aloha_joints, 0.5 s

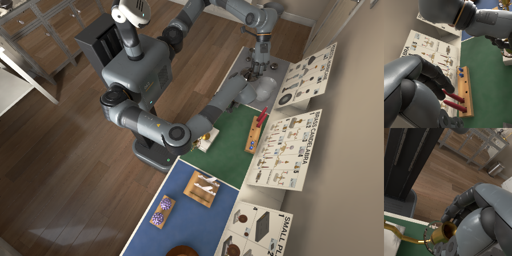R joints 91 27 -74 89 130 -85 -81, 414 104 190, 0 -4 -100, -94 34 -1, 30, tips 17 23 124, 26 70 125, 6 70 124, -13 41 66. L joints 77 107 -61 118 128 -64 -32, 500 297 323, 3 5 -100, -50 86 3, 39, tips 17 -19 124, 26 -74 125, 6 -75 125, -13 -40 66. Torso joints 600. Base. Camera 539 -428 996, -21 40 -89, 88 47 0
[1.346, 1.859, -1.060, 2.051, 2.236, -1.108, -0.557, 0.41, 0.017, -0.019, 0.124, 0.026, -0.074, 0.125, 0.006, -0.075, 0.125, -0.013, -0.040, 0.066, 1.586, 0.463, -1.284, 1.550, 2.262, -1.488, -1.411, 0.32, 0.017, 0.023, 0.124, 0.026, 0.070, 0.125, 0.006, 0.070, 0.124, -0.013, 0.041, 0.066, 0.600, 0.000, 0.000, 0.000]

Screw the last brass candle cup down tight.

[1.348, 1.859, -1.058, 2.050, 2.236, -1.112, -0.556, 0.41, 0.017, -0.019, 0.124, 0.026, -0.074, 0.125, 0.006, -0.074, 0.125, -0.013, -0.040, 0.066, 1.600, 0.604, -1.331, 1.722, 2.240, -1.222, -1.109, 0.09, 0.017, 0.029, 0.123, 0.025, 0.064, 0.125, 0.006, 0.063, 0.124, -0.013, 0.041, 0.066, 0.598, 0.000, 0.000, 0.000]
